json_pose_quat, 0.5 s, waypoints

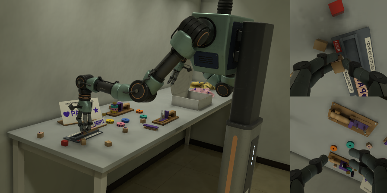R 461 -300 1021, 41 -7 -91, -44 86 -27, 38, tips 0 -28 146, 12 27 147, -12 27 147. L 563 331 824, 0 1 -100, 97 -24 0, 11, tips 0 15 144, 12 -10 144, -12 -17 147. Base. Camera -508 1377 1346, 55 -80 -22, -81 -58 8
{"right": {"position": [0.461, -0.300, 1.021], "rotation": [0.195, -0.252, 0.944, -0.089], "gripper": 0.038, "thumb": [0.000, -0.028, 0.146], "index": [0.012, 0.027, 0.147], "middle": [-0.012, 0.027, 0.147]}, "left": {"position": [0.563, 0.331, 0.824], "rotation": [0.004, -0.787, -0.618, -0.006], "gripper": 0.011, "thumb": [0.000, 0.015, 0.144], "index": [0.012, -0.010, 0.144], "middle": [-0.012, -0.017, 0.147]}, "base": [0.000, 0.000, 0.000]}

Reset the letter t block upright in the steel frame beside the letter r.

{"right": {"gripper": 0.039}, "left": {"position": [0.486, 0.383, 0.839], "rotation": [0.143, -0.902, -0.374, -0.160], "gripper": 0.000, "thumb": [0.000, 0.007, 0.142], "index": [0.012, -0.009, 0.143], "middle": [-0.012, -0.006, 0.144]}}
